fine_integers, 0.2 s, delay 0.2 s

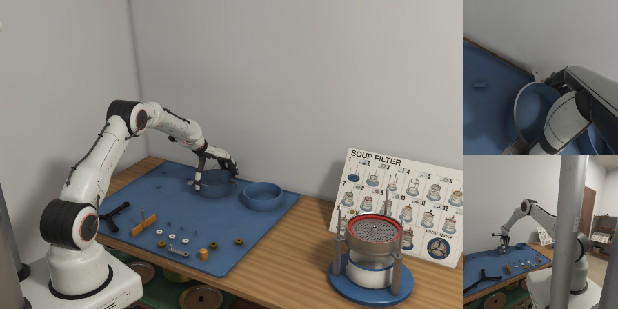R 810 293 45, -1 -1 -100, 100 6 -1, 136, tips 21 -17 173, 30 152 174, 6 149 177, -17 147 172, -40 145 147. Base. Camera -419 -1119 1036, 62 66 -42, 71 -70 -4
81045,29332,4466,-21502,-22893,180,13630,2146,-1652,17296,2998,15229,17442,551,14941,17744,-1749,14667,17230,-3976,14478,14695,0,0,0

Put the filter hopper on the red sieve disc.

81094,28791,7148,-21536,-22893,147,13114,2128,908,17683,2901,13411,17951,569,13885,17846,-1748,14685,17227,-3975,14517,14749,0,-7,0
